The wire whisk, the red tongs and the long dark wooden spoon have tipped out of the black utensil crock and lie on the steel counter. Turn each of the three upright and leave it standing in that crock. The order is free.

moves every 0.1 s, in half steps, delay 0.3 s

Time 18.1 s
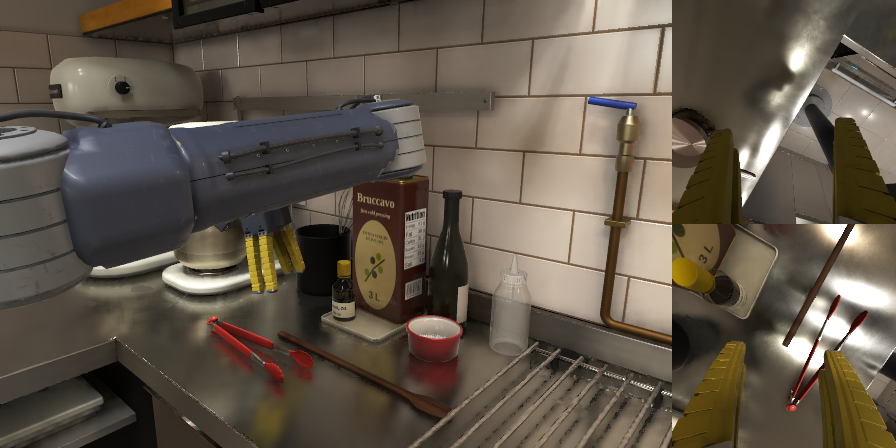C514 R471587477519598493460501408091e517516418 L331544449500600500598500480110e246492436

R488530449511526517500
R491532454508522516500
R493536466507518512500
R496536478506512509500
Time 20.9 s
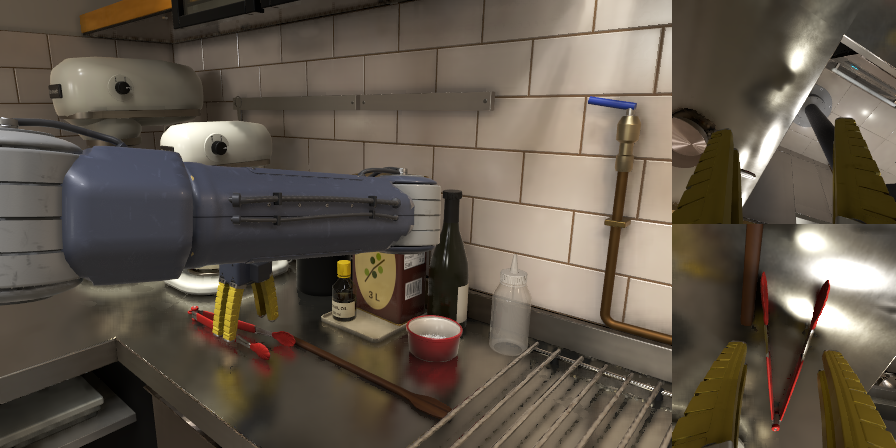C514 R455608473495600504439500421084e521539412 L331544449500600500598500480110e246491436

R500506500500500500460
R500504500502500499460
R500504500502500499490
R501504502500500500490
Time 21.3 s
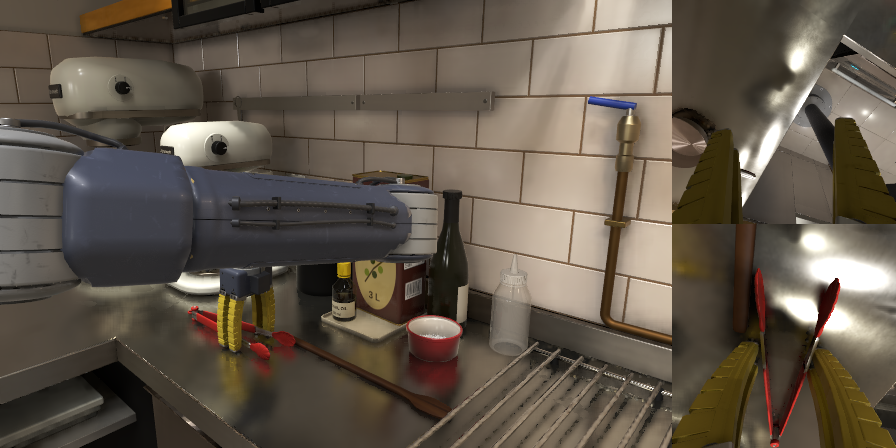C514 R454613473495600504439500421059e520541412 L331544449500600500598500480110e246491436

R501506502500500500490
R500506500500500500490
R499504498500500500490
R502504499500500500490
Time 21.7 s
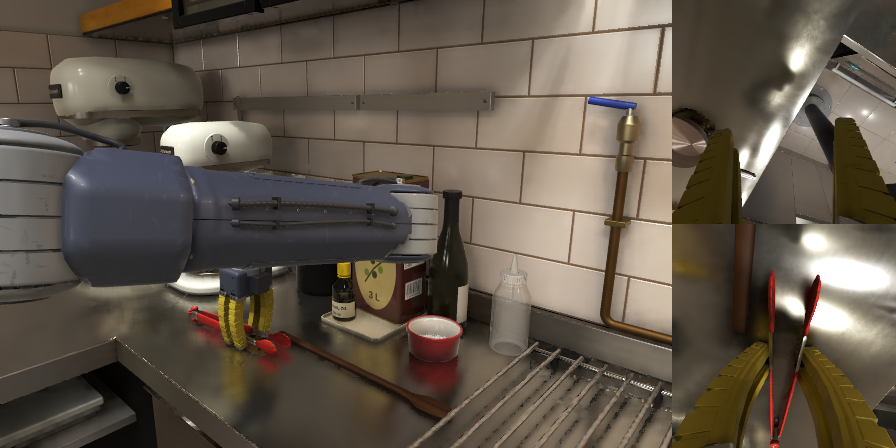C514 R454613473495600504439500421034e520541413 L331544448500600500598500480110e246491436

R502504499501500502490
R500504500501500502490
R500504500500500500490
R500504500500500500490
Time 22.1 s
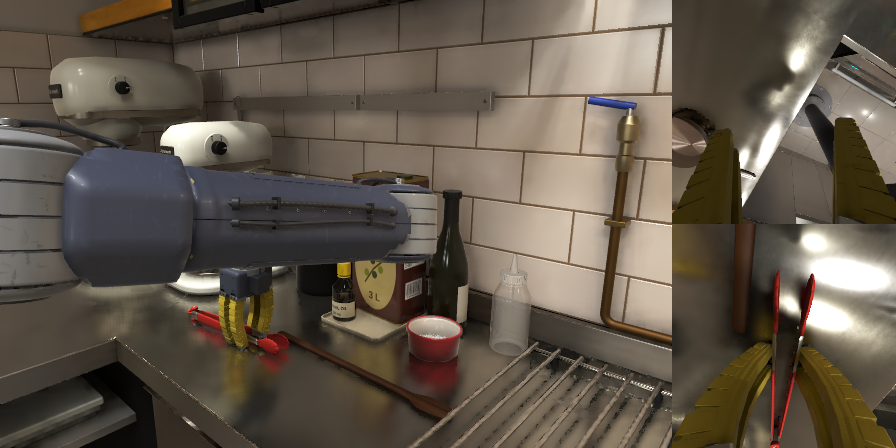C514 R454613473495600504439500421029e520541413 L331544449500600500598500480110e246491436

R500504500500500500490
R500502500500500500490
R500502500500500500490
R500502500500500500490
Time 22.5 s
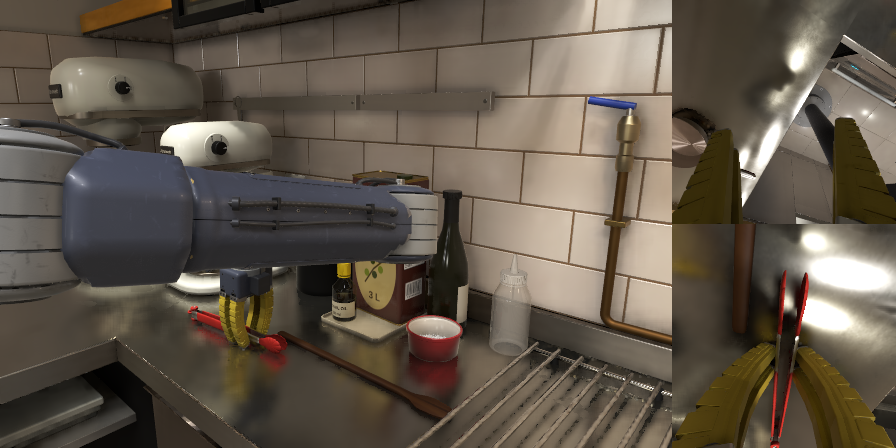C514 R454614473495600504439500421021e520542412 L331544449500600500598500480110e246491436

R500502500502500499493
hold
hold
hold
